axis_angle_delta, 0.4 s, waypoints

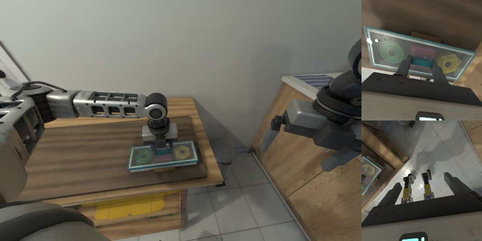R 378 -129 1040, 0 0 -100, 0 -100 0, 110. L 373 219 868, 0 0 -100, 52 -85 0, 49. Base. Camera 118 34 1293, 69 30 -66, 40 -92 0

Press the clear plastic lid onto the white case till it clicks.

right position: -0.1 0.0 -0.1
left position: 0.0 0.0 -0.1; rotation: -0.09 -0.99 -0.05 0.1; gripper: 3.8
base: 0.0 0.0 0.0
